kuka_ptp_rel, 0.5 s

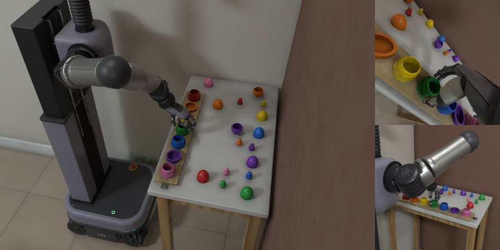R joints 127 32 36 136 -133 -59 122, 412 -76 864, 0 0 -100, 100 -9 0, 51, tips 12 8 105, 20 71 105, 5 71 105, -8 34 52. Torso joints 739. Base. Camera 646 -999 1796, -16 70 -70, 97 23 0

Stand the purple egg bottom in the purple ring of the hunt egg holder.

PTP_REL {A1 -2.76, A2 -5.99, A3 3.91, A4 -18.43, A5 11.50, A6 7.42, A7 -12.79}
GRIP(52.6)
SET_ring({ring_x -0.6, ring_y -0.2, ring_z 1.1})
